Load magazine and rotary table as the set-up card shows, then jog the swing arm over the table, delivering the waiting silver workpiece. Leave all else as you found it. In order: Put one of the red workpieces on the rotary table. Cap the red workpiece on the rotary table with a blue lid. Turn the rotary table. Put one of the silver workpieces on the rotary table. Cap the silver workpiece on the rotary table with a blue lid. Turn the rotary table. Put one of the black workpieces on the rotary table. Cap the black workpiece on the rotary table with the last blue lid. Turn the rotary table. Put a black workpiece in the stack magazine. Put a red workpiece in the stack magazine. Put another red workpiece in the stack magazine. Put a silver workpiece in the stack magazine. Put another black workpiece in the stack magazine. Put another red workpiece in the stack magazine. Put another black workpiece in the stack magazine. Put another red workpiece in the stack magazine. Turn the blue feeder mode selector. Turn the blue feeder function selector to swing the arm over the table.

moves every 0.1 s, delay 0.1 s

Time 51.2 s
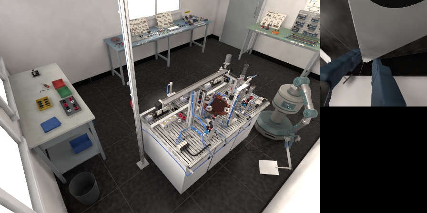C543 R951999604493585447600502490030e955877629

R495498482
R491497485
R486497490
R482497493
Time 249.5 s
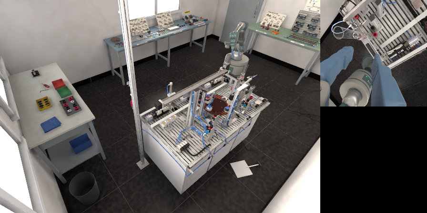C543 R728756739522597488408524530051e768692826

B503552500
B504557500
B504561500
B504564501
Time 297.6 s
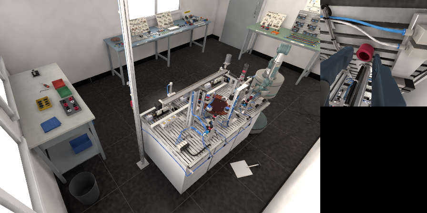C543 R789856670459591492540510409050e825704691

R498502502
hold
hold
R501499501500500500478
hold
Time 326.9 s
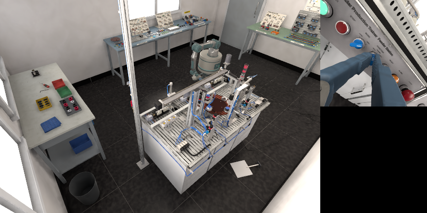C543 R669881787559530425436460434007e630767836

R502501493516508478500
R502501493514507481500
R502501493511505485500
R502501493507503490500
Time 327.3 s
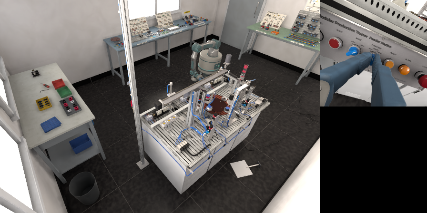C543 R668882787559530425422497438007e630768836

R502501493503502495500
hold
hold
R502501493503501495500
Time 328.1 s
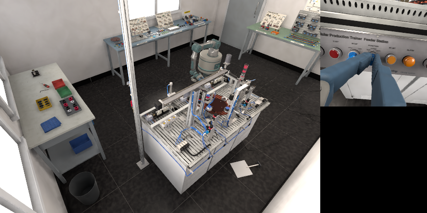C543 R668882787559530425419525446007e630768836

R503502495516508479500
R503502495515507480500
R503502495513506483500
R503502495509505487500
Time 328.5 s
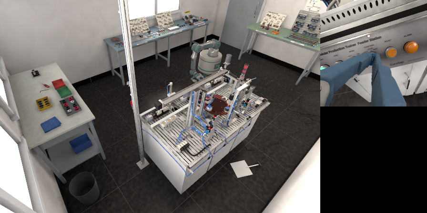C543 R668882787559530425427559466007e630768836

R503502495506503491512
hold
hold
hold
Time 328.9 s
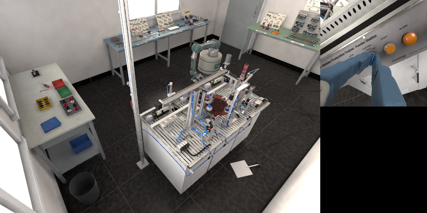C543 R668883787559529425432569473019e630769836

R502502496500501500500
R497501500
R492500505500500500540
R487495516500500500540
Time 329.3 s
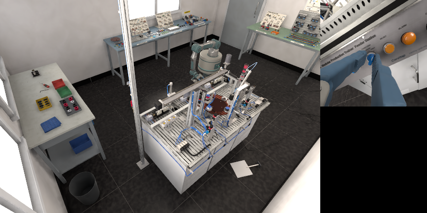C543 R667883787559529425432569474023e629769837

R482490524500500500540
R480488528500500500532
R480489527
R483490524
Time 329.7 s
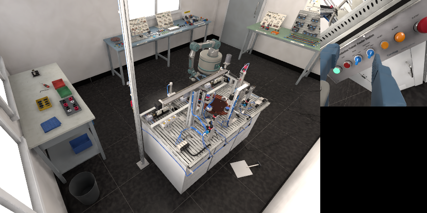C543 R659880797559529425432569474090e622765849

R486492518
R493495510
hold
hold
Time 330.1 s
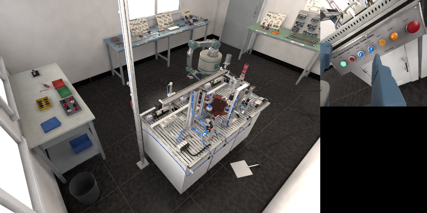C543 R654877803559529425433569474090e620763854

hold
hold
hold
hold
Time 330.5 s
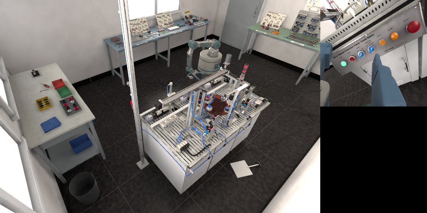C543 R654877803559529425433569474090e620763854

hold
hold
R500499501
hold
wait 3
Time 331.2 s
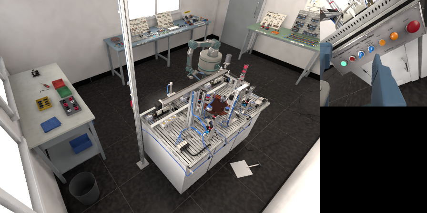C543 R654877803559529425433569474090e620763855

hold
hold
hold
hold
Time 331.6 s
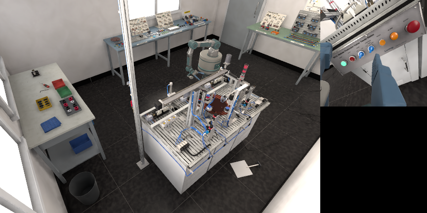C543 R654877803559529425433569474090e620763855

hold
hold
hold
hold
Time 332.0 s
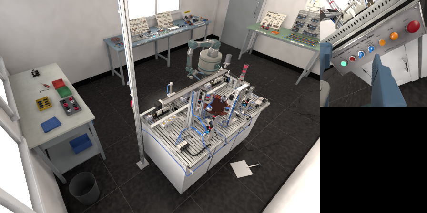C543 R654877803559529425433569474090e620763855

done
